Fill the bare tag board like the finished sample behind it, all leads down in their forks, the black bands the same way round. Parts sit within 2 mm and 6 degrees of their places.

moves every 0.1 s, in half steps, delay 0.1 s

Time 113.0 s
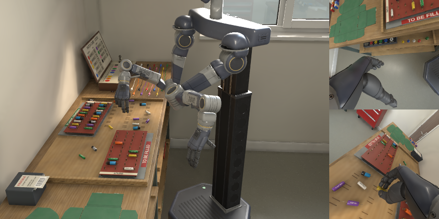C527 R454715686500600500492500400007t515535624i524557625m506558625r490541560l479540554e517701724 L543707563538591519580458542096t515512623i521394624m504394625r487393622l472396602e520671628

R538500409
R538498409
R538498409
R536500409
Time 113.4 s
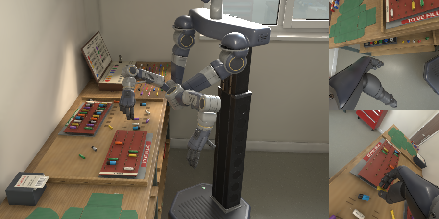C527 R463715663500600500492500400007t515535624i524557625m506558625r490541560l479540554e519701722 L543707563538591519580458542096t515512623i521394624m504394625r487393622l472396602e520671628

R534502418500502500500
R530508433
R521518450
R513532470
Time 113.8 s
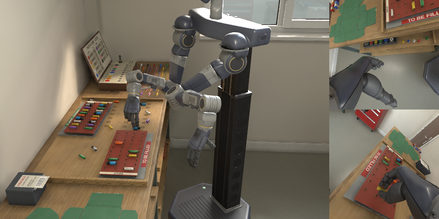C527 R470716645500600501491501400007t515535624i524557625m506558625r490541560l479540554e516701719 L543707563538591519580458542096t515512623i521394624m504394625r487393622l472396602e520671628

R510534486
R506524497
R502510500
R500504502
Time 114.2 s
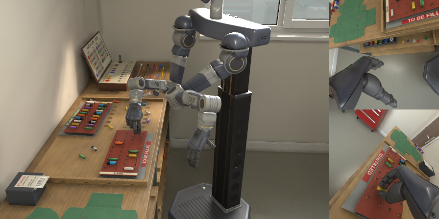C527 R472722640500600501491501400007t515535624i524557625m506558625r490541560l479540554e518701719 L543707563538591519580458542096t515512623i521394624m504394625r487393622l472396602e520671628

hold
hold
hold
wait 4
R500506500500506500500
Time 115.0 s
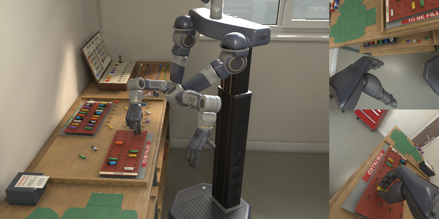C527 R472723640500600500491500400007t515535624i524557625m506558625r490541560l479540554e518701719 L543707563538591519580458542096t515512623i521394624m504394625r487393622l472396602e520671628

R500512498498510500500
R502516498498508500500
R502516500
R502514500
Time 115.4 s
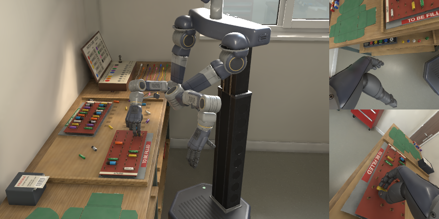C527 R472725640500600500486500401007t515535624i524557625m506558625r490541560l479540554e520701720 L543707563538591519580458542096t515512623i521394624m504394625r487393622l472396602e520671628

R502512502t502504499i499496499m500497499r500501499l500501499
R502508502
hold
hold
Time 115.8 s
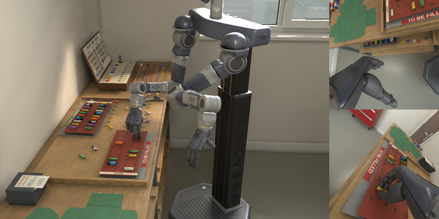C527 R472728639500600499486499401007t516535624i523556625m506557624r490542559l478541553e521702720 L543707563538591519580458542096t515512623i521394624m504394625r487393622l472396602e520671628

Rt500504499i500498499m500499499
Rt500501500i500499500m500499500
Rt500499500i500501500m500501500
Rt500498500i500502500m500502500
Rt500496500i500504500m500504500
hold
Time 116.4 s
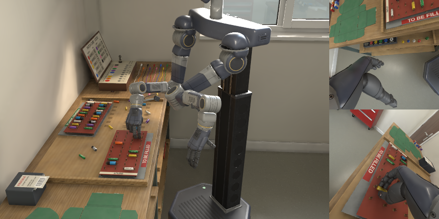C527 R472728639500600500486500401010t515533625i524558625m506559624r490542559l479541553e521702720 L543707563538591519580458542096t515512623i521394624m504394625r487393622l472396602e520671628

Rt500498500i500503500m500502500r500500501l500500501
Ri500502500r500500502l500499502
hold
Ri500501500m500501501r500498503l501498503
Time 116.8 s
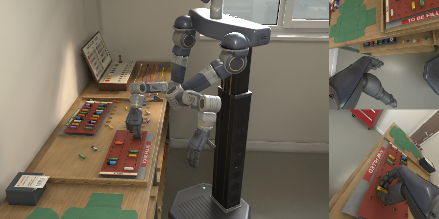C527 R472728639500600500486500401016t515531625i524562625m506561624r490542561l478540555e521702720 L543707563538591519580458542096t515512623i521394624m504394625r487393622l472396602e520671628

Rr500498503l501499503
R501496504r500498503l500500504
R501494504r500500502l500500502
R503490504r500500502l500500502
R502484502
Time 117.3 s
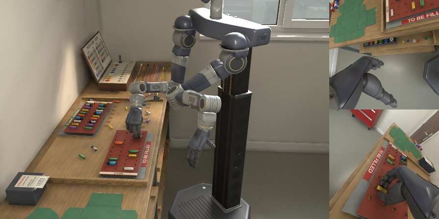C527 R472728640500600500486500401017t515531625i524562625m506562625r490539564l479539559e521702720 L543707563538591519580458542096t515512623i521394624m504394625r487393622l472396602e520671628

R500474502
R501464504r500501501
R502460510
R499460518
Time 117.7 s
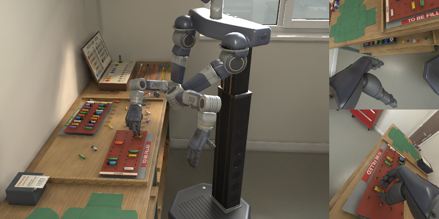C527 R472722640500600499486500401017t515531625i524562625m506562625r490540566l479539560e519701719 L543707563538591519580458542096t515512623i521394624m504394625r487393622l472396602e520671628

R495470535
R494482554
R491492574502502500500
R490498589
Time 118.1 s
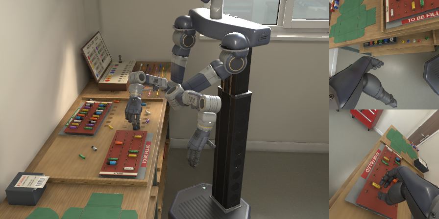C527 R471716647500600499486499401017t515531625i524562625m506562625r490540566l479539560e520702720 L543707563538591519580458542096t515512623i521394624m504394625r487393622l472396602e520671628

R488504593
R488512593500500500500
R488524593
R490536589
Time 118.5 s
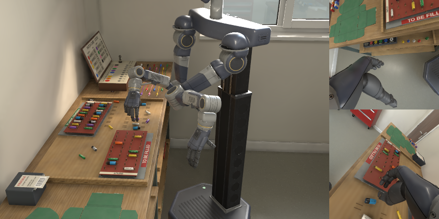C527 R468717667500600500485500401017t515531625i524562625m506562625r490540566l479539560e528703724 L543707563538591519580458542096t515512623i521394624m504394625r487393622l472396602e520671628

R492540576
R493538562
R497528543
R498518525500502500500
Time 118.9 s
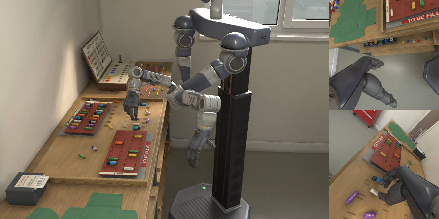C527 R465725684500600500485500401017t515531625i524562625m506562625r490540566l479539560e534703725 L543707563538591519580458542096t515512623i521394624m504394625r487393622l472396602e520671628

R500508510
hold
hold
R503500493502504500500t500499500i500502500m500502500
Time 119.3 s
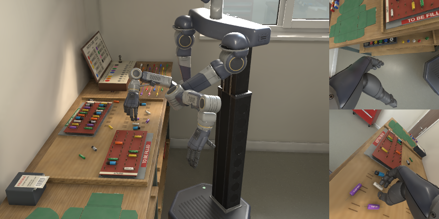C527 R465728687500600499484499401017t515531625i524562625m506562625r490540566l479539560e536703725 L543707563538591519580458542096t515512623i521394624m504394625r487393622l472396602e520671628

R506502487500506500500
R506508485500508500500
R506512487500508500500
R505520491
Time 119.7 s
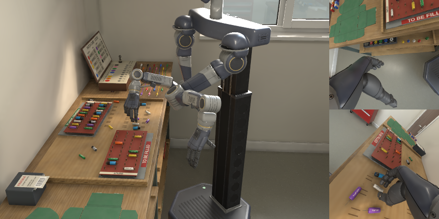C527 R465728685500600500481500402019t515530625i524564625m506564625r490540566l479539560e537703725 L543707563538591519580458542096t515512623i521394624m504394625r487393622l472396602e520671628

R504526497
R502522500
R502514502
hold
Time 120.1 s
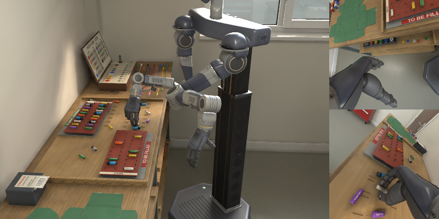C527 R466733684500600500478500402020t515530625i524564625m506564625r490540566l479539560e540703725 L543707563538591519580458542096t515512623i521394624m504394625r487393622l472396602e520671628

hold
hold
Rt500505500i500496500m500495500
hold
Rt500506500i500495500m500494500
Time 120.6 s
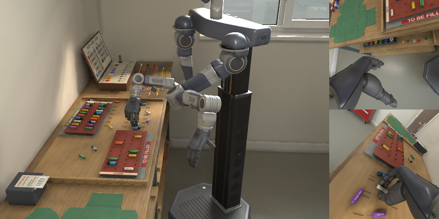C527 R466734684500600500478500402019t515530625i524563625m506564626r490540566l479539560e540703725 L543707563538591519580458542096t515512623i521394624m504394625r487393622l472396602e520671628

R500502500t500503499i500499500m500499499
Rt501508498i500498499m500497499r500500499l500500499
Rt500509498i500497500m500497499r500500497l500500497
Ri500497499l501500497
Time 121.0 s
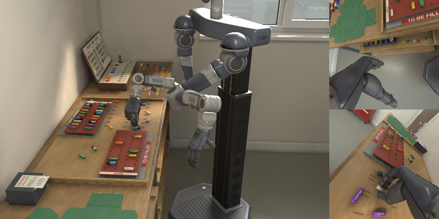C527 R466734684500600500478500402013t515531625i524560625m506559625r490540566l479539560e540703725 L543707563538591519580458542096t515512623i521394624m504394625r487393622l472396602e520671628

Rt500507498r500500497
Rt500507498m500498499r500500497l501501498
Rl500500498
R502498500r499500497
R502492500r499501498l500501498
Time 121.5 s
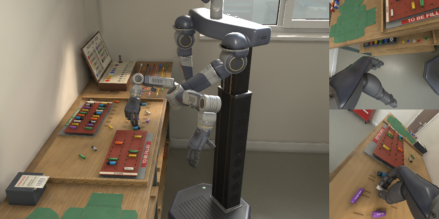C527 R466734684500600500478500402009t515534624i524558625m506557625r491540562l479540556e540703725 L543707563538591519580458542096t515512623i521394624m504394625r487393622l472396602e520671628

R500482500
R500468502
R504454497
R504444487
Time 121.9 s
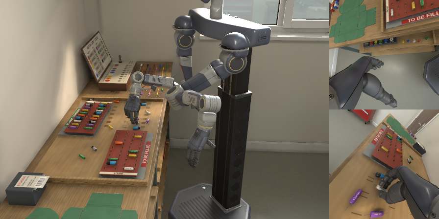C527 R466731683500600500478500402008t515535624i524559625m506558625r490541560l479540554e539703725 L543707563538591519580458542096t515512623i521394624m504394625r487393622l472396602e520671628

R504444471500498500500
R505452453500496500500
R508464432500494500500
R509476412500494500500
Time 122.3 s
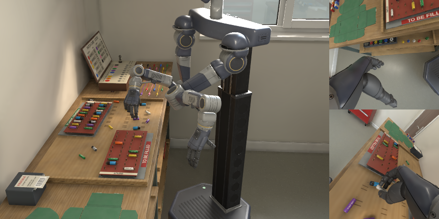C527 R466719677500600500480500402008t515535624i524559625m506558625r490541559l479541554e532703725 L543707563538591519580458542096t515512623i521394624m504394625r487393622l472396602e520671628

R511486401500494500500
R511494399500494500500
R511498399498494500500
R511500399498494500500
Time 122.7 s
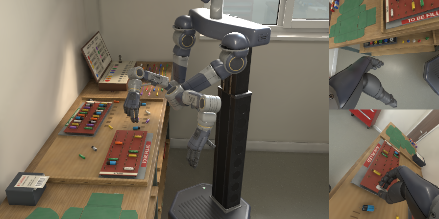C527 R468715656500600501484501401008t515535624i524559625m506558625r490541559l479541554e522702722 L543707563538591519580458542096t515512623i521394624m504394625r487393622l472396602e520671628

R512502409498494500500
R509506426498494502500
R506516446498494502500
R505528467
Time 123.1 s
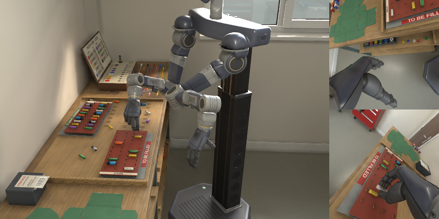C527 R470716636500600500489500401008t515535624i524559625m506558625r490541559l479541554e513700716 L543707563538591519580458542096t515512623i521394624m504394625r487393622l472396602e520671628

R503530483
R503522495
R502512502
hold
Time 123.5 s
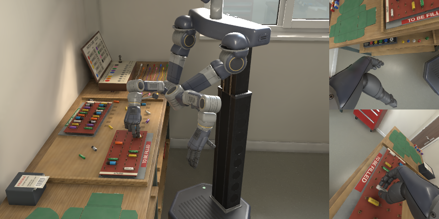C527 R471722631500600500491500400008t515535624i524559625m506558625r490541559l479541554e513699715 L543707563538591519580458542096t515512623i521394624m504394625r487393622l472396602e520671628

R500500502
hold
hold
R500506500500498500500t501506499i499497500m500496499r500501499
R502512500500496500500
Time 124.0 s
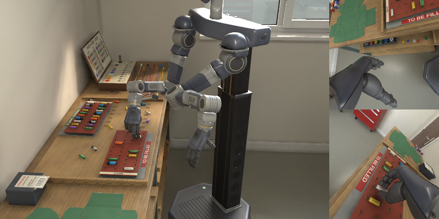C527 R471723631500600500491500400008t515535624i524559625m506558625r490541559l479541554e513700715 L543707563538591519580458542096t515512623i521394624m504394625r487393622l472396602e520671628

R502516502500496500500
R502516502
R500514502
R502510502t501505498m499498499
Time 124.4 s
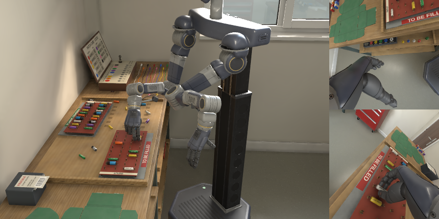C527 R471726631500600500493500400008t516535625i523558626m507557625r490542559l479541554e514700715 L543707563538591519580458542096t515512623i521394624m504394625r487393622l472396602e520671628

R502506502i500498499r500500501
R502504502t501504499l500500501
Rt501505499m500497498
Rm500497498
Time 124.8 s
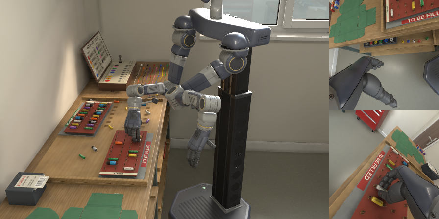C527 R471728631500600500493500400008t516535624i524558625m506558625r490542559l479541554e514700716 L543707563538591519580458542096t515512623i521394624m504394625r487393622l472396602e520671628

hold
Rr500500499l500500499
Rt500504499
Rt500501500i500499500m500499500r500500499l501500500
Rt500499500i500501500m500501500r500500501l500500501
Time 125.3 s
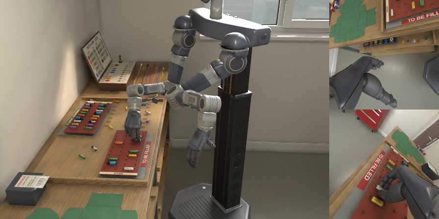C527 R471728631500600500493500400007t516535625i524558625m506557625r490542559l478541554e514700716 L543707563538591519580458542096t515512623i521394624m504394625r487393622l472396602e520671628

Rt500498500i500502500m500502500r500500501
Rt500497500i500504500m500504500
Rm500503500
Rt500498500i500502500r500500501
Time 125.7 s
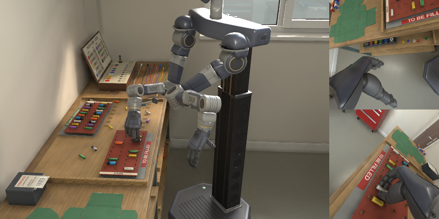C527 R471728631500600500493500400013t515533625i524561625m506560625r490542560l478541555e514700716 L543707563538591519580458542096t515512623i521394624m504394625r487393622l472396602e520671628

Rr500499503l501499502
Rm500501500r500498503l501498503
Rr500498503
R500498502r500500502l500499502
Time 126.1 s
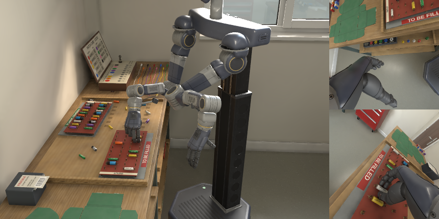C527 R471728631500600500493500400015t515531625i524562625m506562625r490540563l479539557e514700716 L543707563538591519580458542096t515512623i521394624m504394625r487393622l472396602e520671628

R500496502r500500502l500500502
R500494502r500500502
R502490502
R502484502r500500501
R502472502
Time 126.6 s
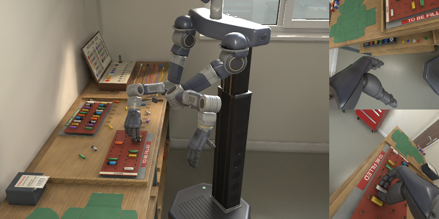C527 R471727631500600500493500400016t515531625i524562625m506562625r490540565l478539559e514700716 L543707563538591519580458542096t515512623i521394624m504394625r487393622l472396602e520671628

R501462504e481494497
R495460509500504500500
R488460516500510500500
R478470530500520500500
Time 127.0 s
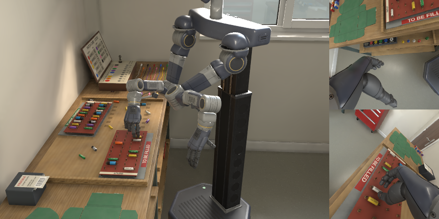C527 R470720632500600500492500400016t515531625i524562625m506562625r490540566l478539559e511699715 L543707563538591519580458542096t515512623i521394624m504394625r487393622l472396602e520671628

R466482544500528500500
R454492558500534500500
R446496569500536500500
R443498576500536500500
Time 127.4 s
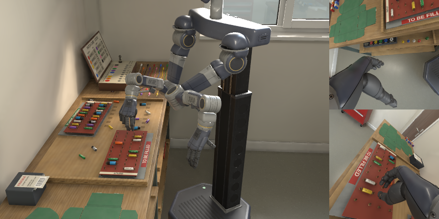C527 R464715639500600500476500403016t515531625i524562625m506562625r490540566l478539559e513700717 L543707563538591519580458542096t515512623i521394624m504394625r487393622l472396602e520671628

R441502576500536500500
R441506574500536500500
R441512574502536500500
R441524574502536500500
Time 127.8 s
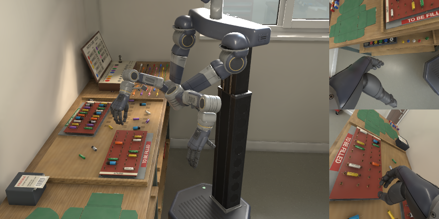C527 R450716657500600499447499415016t515531625i524562625m506562625r490540566l478539559e516701720 L543707563538591519580458542096t515512623i521394624m504394625r487393622l472396602e520671628

R442536572500536500500
R453540562500534502500
R463538550500532502500
R475528534500524502500
